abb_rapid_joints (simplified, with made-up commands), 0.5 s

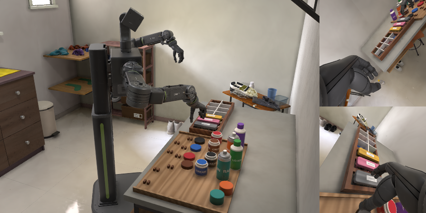R joints 85 95 -97 132 74 -44 13, 397 -304 111, 1 1 -100, 87 49 1, 67, tips 12 -1 105, 20 79 105, 6 79 106, -8 34 56, -18 33 50. L joints 141 87 -122 114 -69 70 163, 429 331 273, 0 -1 -100, -71 71 -1, 15, tips 13 -25 105, 20 -53 105, 5 -54 105, -9 -34 55, -18 -33 50. Torso joints 682. Base. Camera -16 -1639 734, 15 92 -37, 99 -16 0
T_ROB_R: MoveAbsJ [84.6,94.9,-96.8,132.4,74.2,-43.6,12.8], v10, fine, tool0;
T_ROB_R: g_MoveTo 67.3;
T_ROB_R: Set_thumb [12.2,-0.9,104.7];
T_ROB_R: Set_index [20.4,78.9,105.4];
T_ROB_R: Set_middle [5.8,79.1,105.7];
T_ROB_R: Set_ring [-8.2,34.0,55.8];
T_ROB_R: Set_little [-17.7,32.5,49.9];
T_ROB_L: MoveAbsJ [141.3,86.9,-122.4,114.3,-68.9,70.2,162.9], v10, fine, tool0;
T_ROB_L: g_MoveTo 15.3;
T_ROB_L: Set_thumb [13.0,-25.4,104.7];
T_ROB_L: Set_index [19.9,-53.1,105.3];
T_ROB_L: Set_middle [5.1,-53.6,105.1];
T_ROB_L: Set_ring [-8.6,-34.2,55.4];
T_ROB_L: Set_little [-18.2,-33.0,49.7];
Set_torso [681.7];
Set_base [0.0,0.0,0.0];

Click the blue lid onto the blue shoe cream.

T_ROB_R: MoveAbsJ [83.1,110.1,-99.1,124.0,83.6,-38.7,-1.0], v300, fine, tool0;
T_ROB_R: g_MoveTo 66.9;
T_ROB_R: Set_thumb [12.3,-0.8,104.7];
T_ROB_R: Set_index [20.3,79.0,105.4];
T_ROB_R: Set_middle [5.8,79.3,105.7];
T_ROB_R: Set_ring [-8.2,34.0,55.9];
T_ROB_R: Set_little [-17.4,32.9,49.7];
T_ROB_L: MoveAbsJ [141.3,86.7,-122.5,114.2,-68.9,70.2,162.9], v10, fine, tool0;
T_ROB_L: g_MoveTo 15.4;
T_ROB_L: Set_thumb [12.4,-24.9,104.0];
T_ROB_L: Set_index [20.1,-53.4,105.3];
T_ROB_L: Set_middle [5.0,-53.6,105.1];
T_ROB_L: Set_ring [-8.6,-34.3,54.8];
T_ROB_L: Set_little [-18.0,-33.1,49.8];
